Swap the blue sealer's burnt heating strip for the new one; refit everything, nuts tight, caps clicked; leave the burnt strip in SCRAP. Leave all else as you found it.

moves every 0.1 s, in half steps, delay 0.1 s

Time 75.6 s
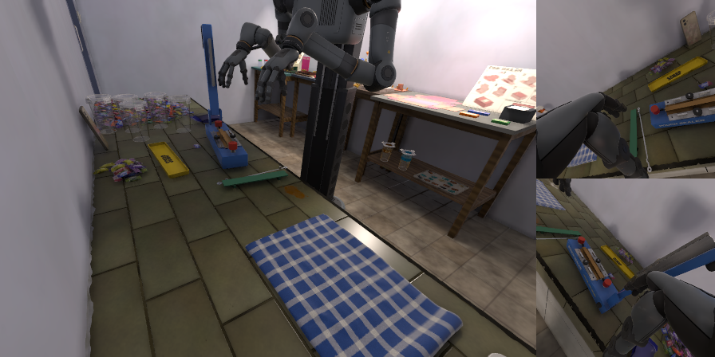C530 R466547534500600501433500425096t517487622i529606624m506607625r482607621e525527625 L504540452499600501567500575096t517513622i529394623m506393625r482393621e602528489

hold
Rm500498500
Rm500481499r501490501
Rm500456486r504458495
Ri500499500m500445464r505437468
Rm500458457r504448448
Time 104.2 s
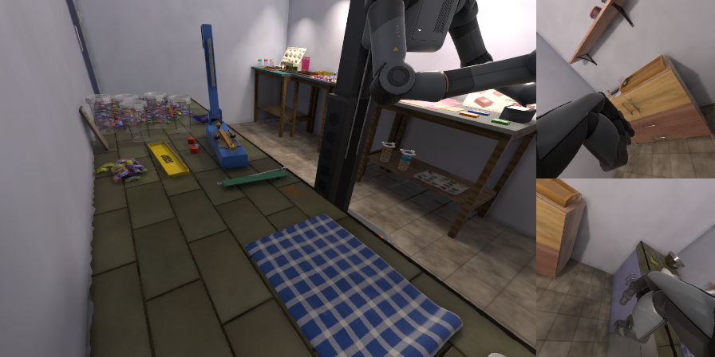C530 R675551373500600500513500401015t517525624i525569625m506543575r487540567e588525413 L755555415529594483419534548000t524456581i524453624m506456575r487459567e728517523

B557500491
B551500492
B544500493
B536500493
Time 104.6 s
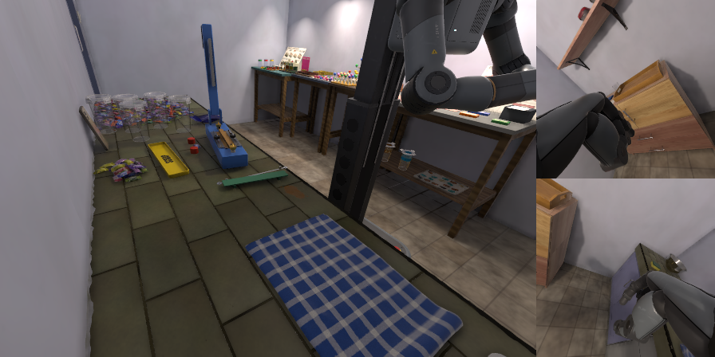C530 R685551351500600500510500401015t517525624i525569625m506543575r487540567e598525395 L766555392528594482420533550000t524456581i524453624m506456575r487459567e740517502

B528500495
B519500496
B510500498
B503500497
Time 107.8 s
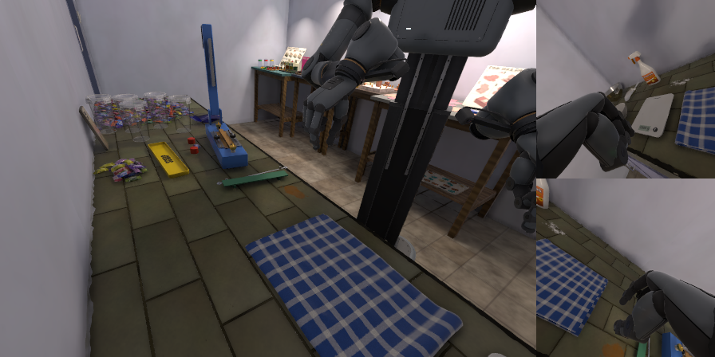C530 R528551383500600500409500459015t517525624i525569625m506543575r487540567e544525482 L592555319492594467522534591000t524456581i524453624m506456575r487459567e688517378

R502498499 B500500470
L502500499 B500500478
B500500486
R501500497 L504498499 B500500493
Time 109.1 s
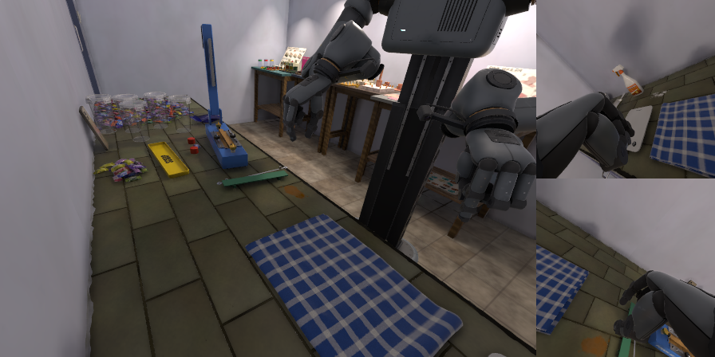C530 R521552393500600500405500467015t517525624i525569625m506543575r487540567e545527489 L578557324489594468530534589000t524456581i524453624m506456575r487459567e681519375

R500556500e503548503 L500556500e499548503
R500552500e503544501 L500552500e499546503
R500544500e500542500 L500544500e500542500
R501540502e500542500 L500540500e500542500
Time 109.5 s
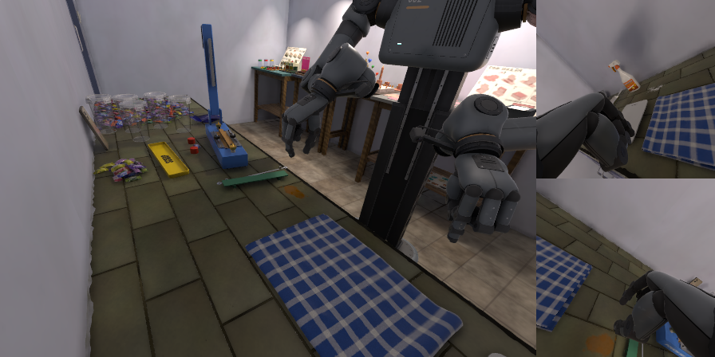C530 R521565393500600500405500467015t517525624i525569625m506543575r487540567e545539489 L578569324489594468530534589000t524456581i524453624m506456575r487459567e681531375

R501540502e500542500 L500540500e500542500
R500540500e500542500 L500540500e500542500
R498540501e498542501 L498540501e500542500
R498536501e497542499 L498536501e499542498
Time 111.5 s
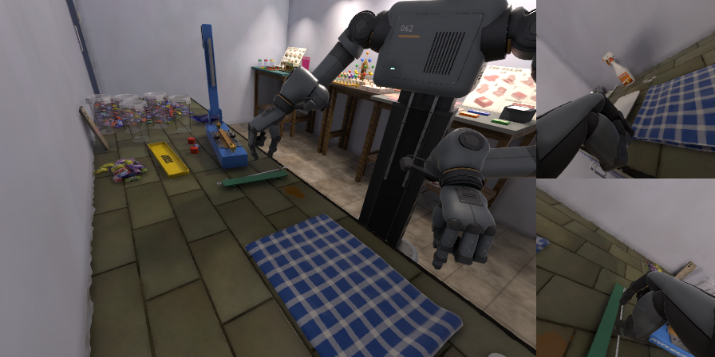C530 R494576420500600500403500476015t517525624i525569625m506543575r487540567e540549513 L578582324489594468530534589000t524456581i524453624m506456575r487459567e681545375

R420496581500508500500e495480553
R425496577501508502500
R438496566501506502500
R452500552500506500500
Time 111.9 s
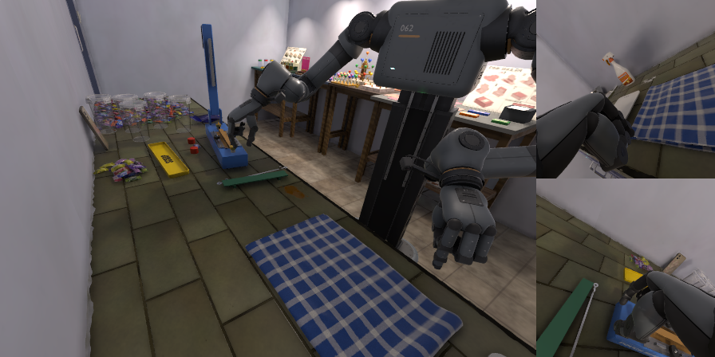C530 R479575435500600500402500481015t517525624i525569625m506543575r487540567e540546521 L578582324489594468530534589000t524456581i524453624m506456575r487459567e681545375

R470510532
R484518515
R495514504
hold
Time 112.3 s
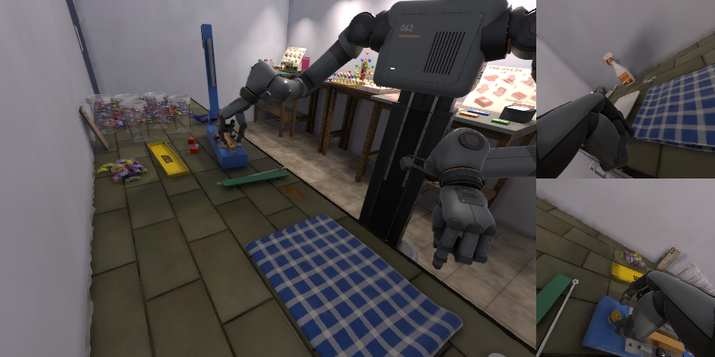C530 R472577443501600500401501483015t517525624i525569625m506543575r487540567e540544525 L578582324489594468530534589000t524456581i524453624m506456575r487459567e681545375

hold
hold
hold
R503510501
R504518500500502500500
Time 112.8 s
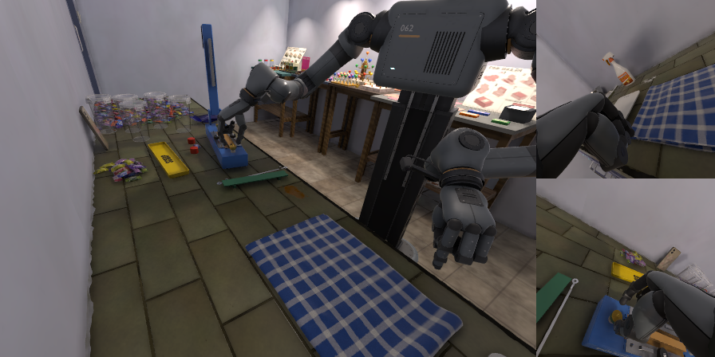C530 R472578443500600500401500483015t517525624i525569625m506543575r487540567e541545525 L578582324489594468530534589000t524456581i524453624m506456575r487459567e681545375

R504522500
R503520501
R501512502501500502500
hold
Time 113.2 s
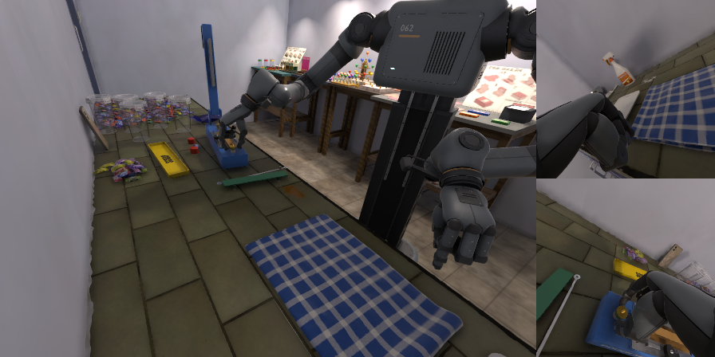C530 R472582443500600500401500484015t517525624i525569625m506543575r487540567e542546525 L578582324489594468530534589000t524456581i524453624m506456575r487459567e681545375

hold
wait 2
R502500521
R505498535499500498500
R516498496 L501498502
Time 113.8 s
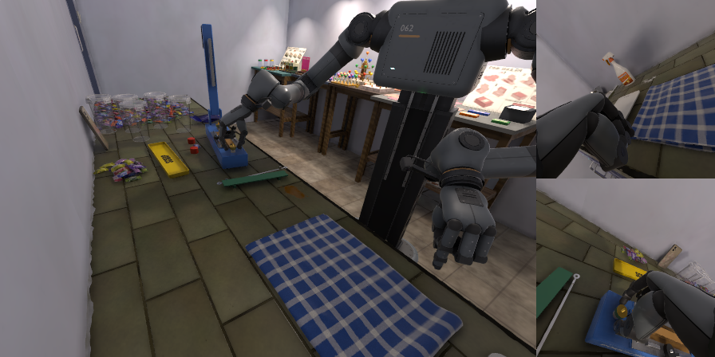C530 R473582446500600500401500484015t517525624i525569625m506543575r487540567e543545529 L578583323489594468530534589000t524456581i524453624m506456575r487459567e681545375

R523498445
R503500438e478504455
R478500468i500496499
R463498526
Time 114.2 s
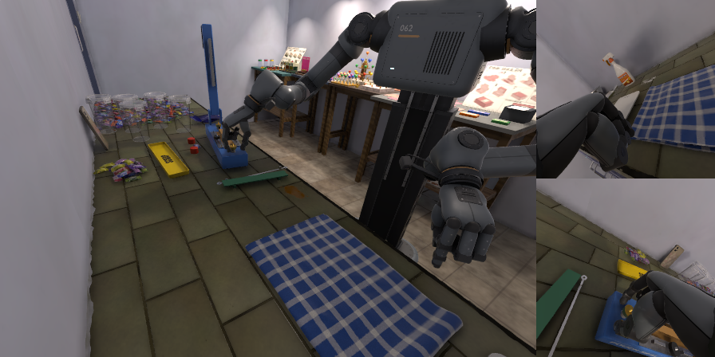C530 R475582439501600500401501484015t517525624i526569625m506543575r487540567e541546523 L578582324489594468531534589000t524456581i524453624m506456575r487459567e681545375

R467500567
R495500564
R520500539t498505499 L497500503
R522500513t499502500
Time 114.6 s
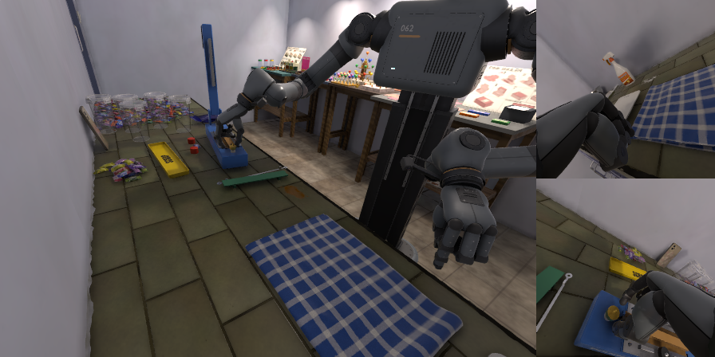C530 R470582448501600500401501484016t517523624i525568625m506543575r487540567e542544528 L578582324489594468530534589000t524456581i524453624m506456575r487459567e682545375

L501502497
R501500497 L503500497
hold
hold
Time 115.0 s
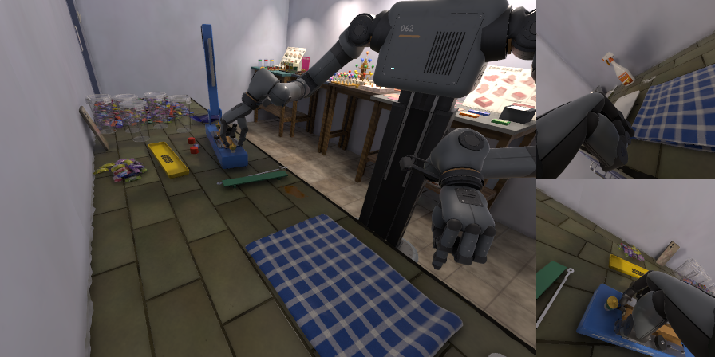C530 R473582449500600500401500484014t517525624i525568625m506543575r487540567e544545530 L578582323489594468530534589000t524456581i524453624m506456575r487459567e681545375

hold
R517500461
R525500428
R503498436
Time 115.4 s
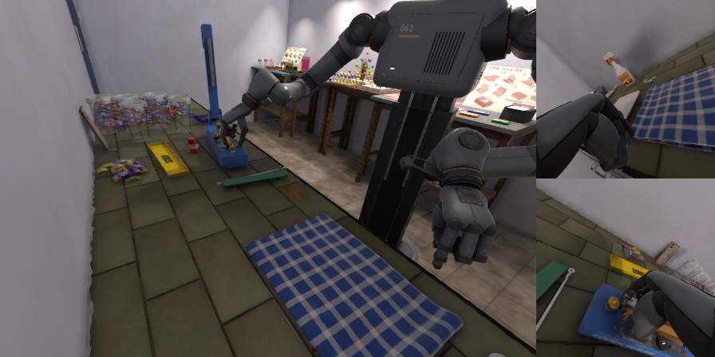C530 R474582445500600500401500485016t516525624i526571625m506543575r487540567e542546525 L578582324489594468531534589000t524456581i524453624m506456575r487459567e681545375

R477500470
R463498526e491486514
R468500566e504482548
R495500564 L498498505
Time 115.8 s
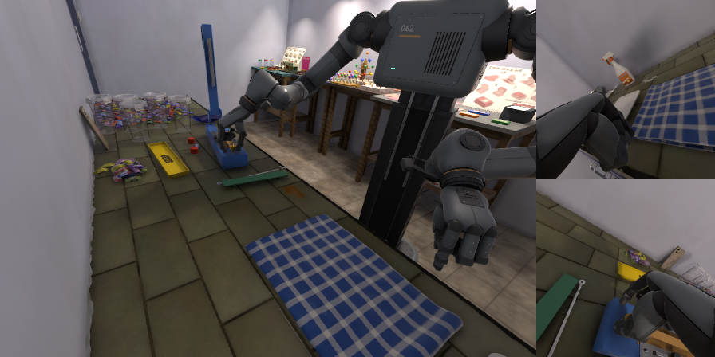C530 R471582440501600500401501484015t517524624i525568625m506543575r487540567e540545523 L579583323489594468530534589000t524456581i524453624m506456575r487459567e682545375

R522498532 L497498503
R536500477
R532500435
R505498436 L503502497
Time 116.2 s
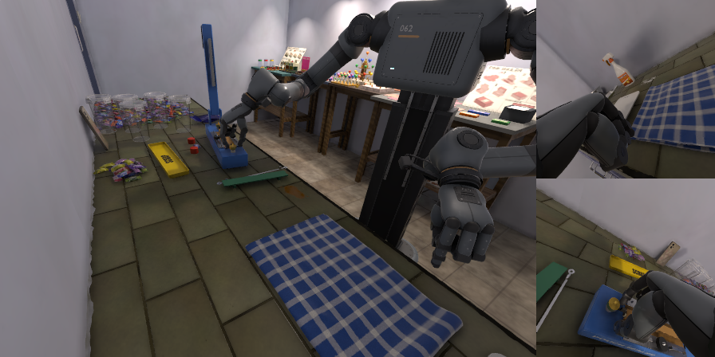C530 R474582445500600500401500485016t516525624i526571625m506543575r487540567e542546526 L578582324489594468531534589000t524456581i524453624m506456575r487459567e681545375

R478500468
R463500526
R468500566
R495498562e516486552
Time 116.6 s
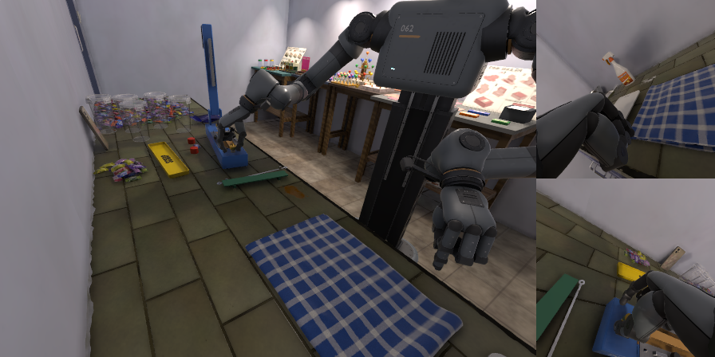C530 R470582442501600500401501484019t519521624i525568625m506543575r487540567e541545525 L578583323489594468530534589000t524456581i524453624m506456575r487459567e682545375

R522498532 L499498503
R536502477
R532500435 L499502498
R505498436 L501502497
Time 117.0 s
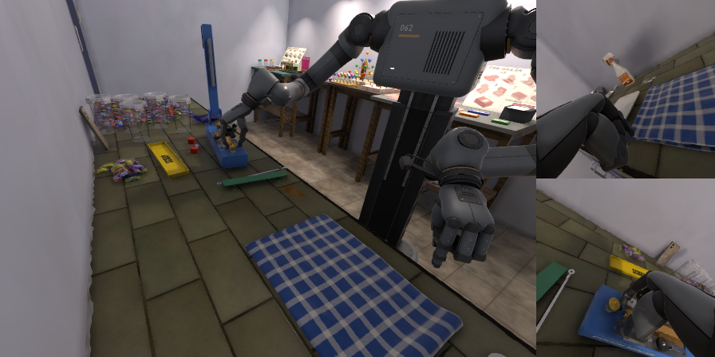C530 R474582447501600500401500484015t516525624i525568625m506543575r487540567e543545529 L578582324489594468531534589000t524456581i524453624m506456575r487459567e681545375

R478500468
R463500526
R469500568
R495500564
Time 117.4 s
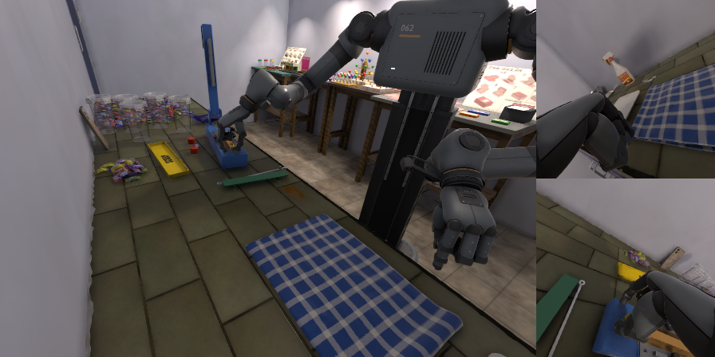C530 R470581442501600500401501484019t519521624i525568625m506543575r487540567e541545525 L578583323489594468530534589000t524456581i524453624m506456575r487459567e682545375

R522498532 L499498503
R536500477e503506497 L497500499
R532500434e486510460
R505500436 L501502497
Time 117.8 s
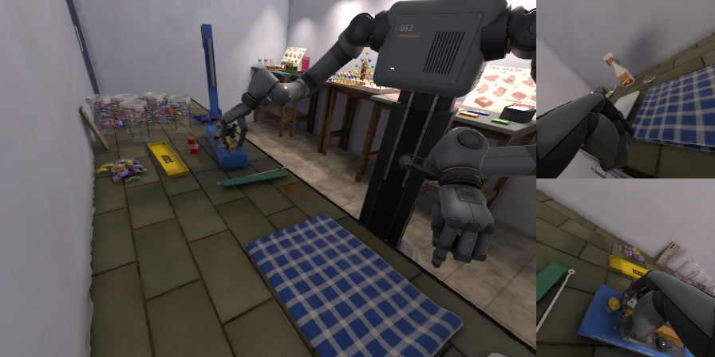C530 R474581447501600500401500484015t516525624i525568625m506543575r487540567e543545529 L578582324489594468531534589000t524456581i524453624m506456575r487459567e681545375

R478500468
R464500527 L503500501
R467500567
R495498562
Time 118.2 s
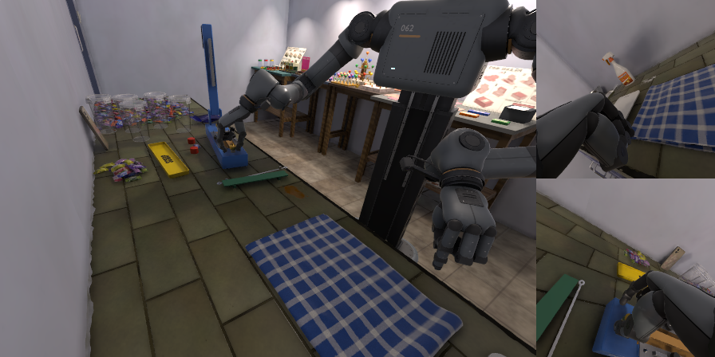C530 R470582442501600500401501484018t519521624i525568625m506543575r487540567e540544525 L579583323489594468530534589000t524456581i524453624m506456575r487459567e682545375

R522498532 L496498501
R538500476
R532500435
R505498436 L503502497
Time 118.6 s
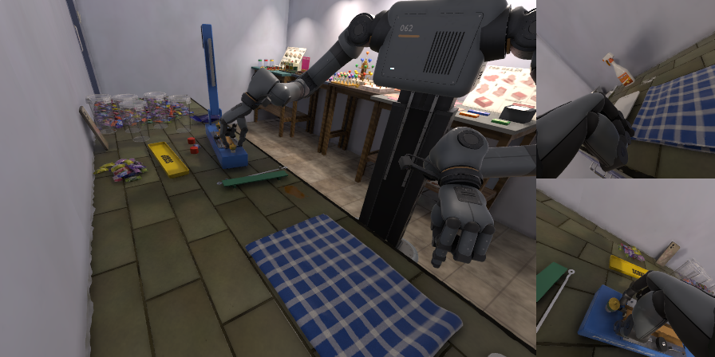C530 R474581445500600500401500485016t516525624i526571625m506543575r487540567e542546525 L578582324489594468531534589000t524456581i524453624m506456575r487459567e681545375

R478500468
R464500527e488484513
R467500569
R495498562
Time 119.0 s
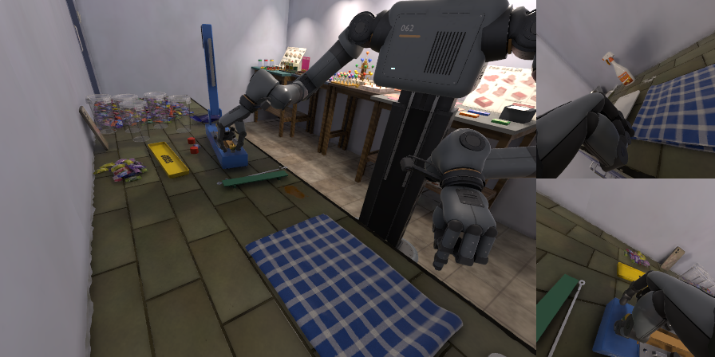C530 R471581440501600500401501484016t517524624i525568625m506543575r487540567e540545523 L578583323489594468530534589000t524456581i524453624m506456575r487459567e682545375

R523500530 L497500503
R538502476 L498502501
R532500435
R505498436 L503500497
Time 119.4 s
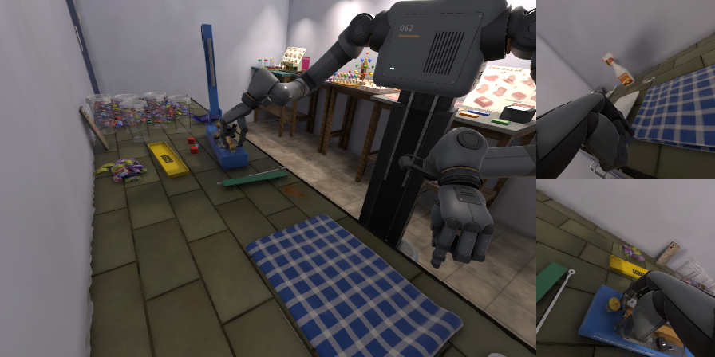C530 R474581447501600500401500484015t516525624i525568625m506543575r487540567e543545529 L578582324489594468531534589000t524456581i524453624m506456575r487459567e681545375

R478500468
R464500527
R467500567
R495498562e514488551
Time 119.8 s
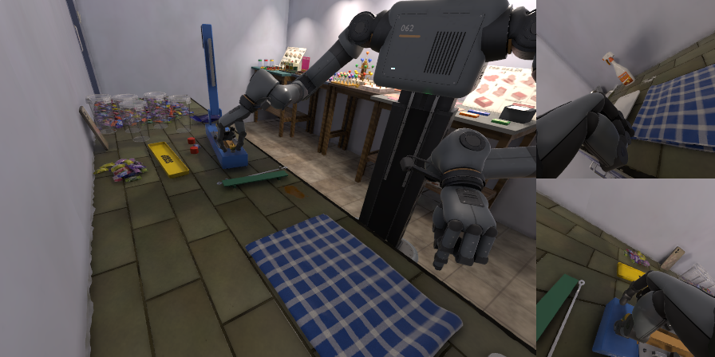C530 R470581442501600500401501484018t519521624i525568625m506543575r487540567e541545525 L578583323489594468530534589000t524456581i524453624m506456575r487459567e682545375

R520498539e518492540 L497500503
R523500515
hold
R501500497 L504500499
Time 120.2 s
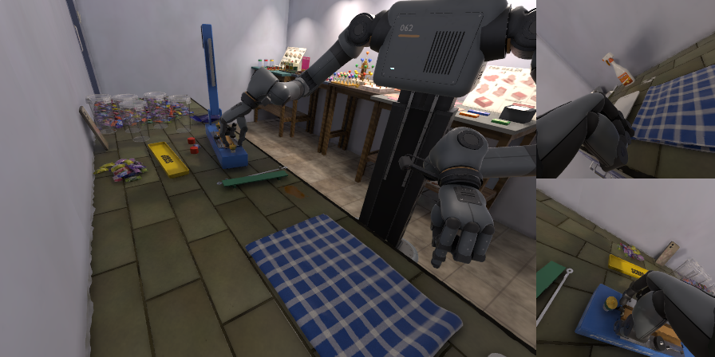C530 R473581449500600500401500484015t516525624i525568625m506543575r487540567e543544531 L578582324489594468530534589000t524456581i524453624m506456575r487459567e681545375

L502500499
hold
hold
R515500462
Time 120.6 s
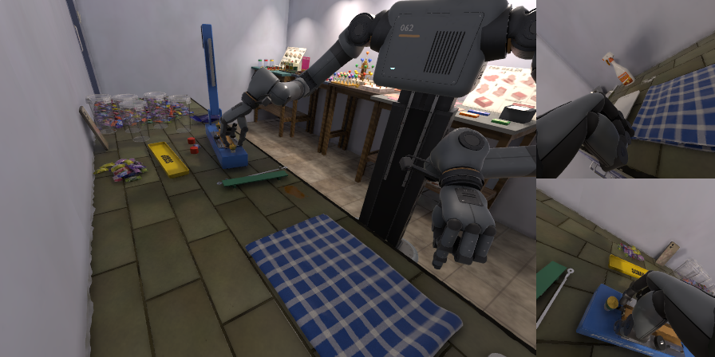C530 R473581449501600500401501484015t516525624i525568625m506543575r487540567e543544531 L578582324489594468530534589000t524456581i524453624m506456575r487459567e681545375

R525500428
R505498436
R477500470
R463500526
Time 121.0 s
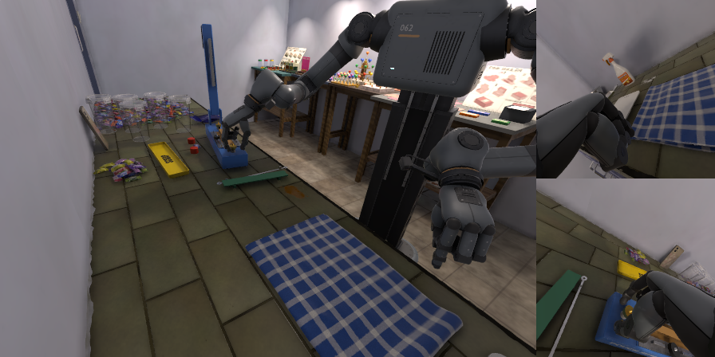C530 R475581439500600500401500484015t516525624i525569625m506543575r487540567e541546523 L578582324489594468530534589000t524456581i524453624m506456575r487459567e681545375

R468500566
R495498564
R522498534e517496536 L499498503
R536500477e503506497
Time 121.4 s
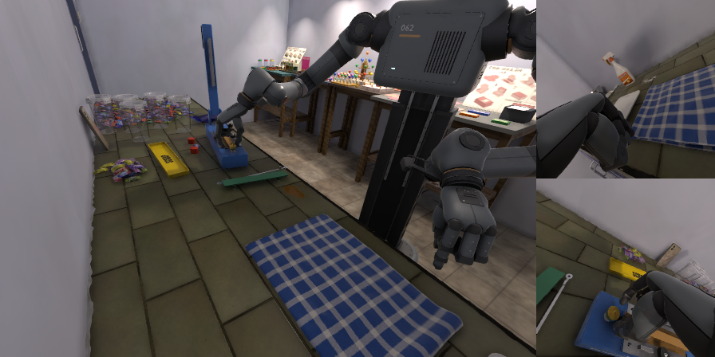C530 R471581448501600500401501484015t517524624i525568625m506543575r487540567e543544530 L578582324489594468530534589000t524456581i524453624m506456575r487459567e681545375

R532500434e488512460
R505500436
R479500470
R463500526
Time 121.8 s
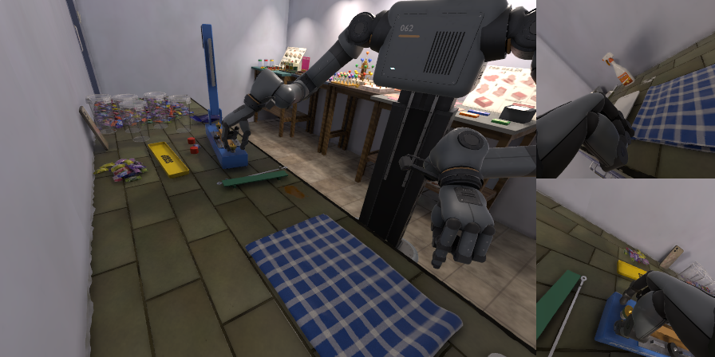C530 R475581439500600500401500484015t516525624i525569625m506543575r487540567e540545523 L578582324489594468531534589000t524456581i524453624m506456575r487459567e681545375

R467500567 L501498502
R495498562
R522498532 L499498503
R538502476 L498500501
